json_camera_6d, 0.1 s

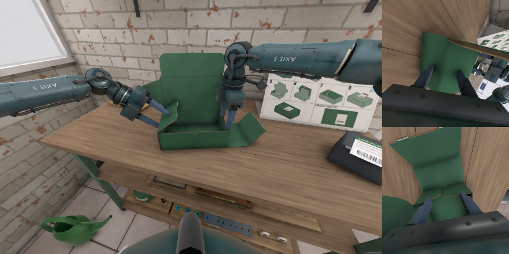R 129 -30 472, 0 79 61, 5 61 -79, 68. L -110 -31 462, 76 48 43, 64 -61 -46, 58. Base. Head 0 38. Camera 352, 0 -79 -61
{"right": {"position": [0.129, -0.030, 0.472], "rotation": [0.999, -0.028, 0.044, 0.052, 0.608, -0.792], "gripper": 0.068}, "left": {"position": [-0.110, -0.031, 0.462], "rotation": [-0.042, -0.623, 0.781, 0.644, -0.615, -0.456], "gripper": 0.058}, "base": [0.000, 0.000, 0.000], "head": [-0.002, 0.663]}

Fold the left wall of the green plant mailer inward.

{"right": {"position": [0.132, -0.020, 0.482], "rotation": [0.999, -0.030, 0.036, 0.047, 0.610, -0.791], "gripper": 0.068}, "left": {"position": [-0.108, -0.030, 0.466], "rotation": [-0.047, -0.622, 0.782, 0.650, -0.613, -0.449], "gripper": 0.058}, "base": [0.000, 0.000, 0.000], "head": [-0.001, 0.663]}
